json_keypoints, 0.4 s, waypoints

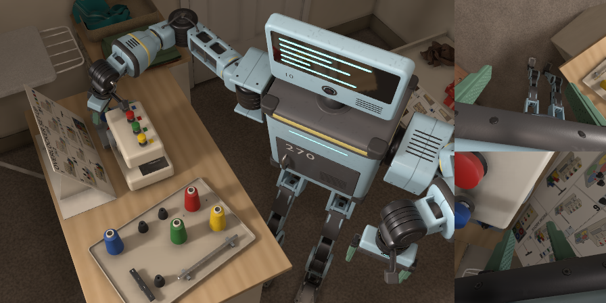R 235 -720 241, 6 -26 -96, 98 20 1, 48. L 388 254 406, 1 -1 -100, 7 -100 1, 110. Base. Camera 961 176 1430, -54 -30 -79, -50 87 1
{"right": {"points": [227.1, -688.1, 356.8, 201.3, -726.4, 241.0, 267.8, -712.8, 241.5]}, "left": {"points": [387.4, 255.7, 526.0, 392.6, 189.5, 406.7, 383.6, 319.2, 405.2]}, "base": [0.0, 0.0, 0.000]}

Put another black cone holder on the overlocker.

{"right": {"points": [317.8, -576.0, 347.3, 302.0, -623.0, 232.9, 364.4, -596.4, 233.5]}, "left": {"points": [387.5, 255.8, 526.2, 392.7, 189.5, 407.0, 383.8, 319.2, 405.5]}}
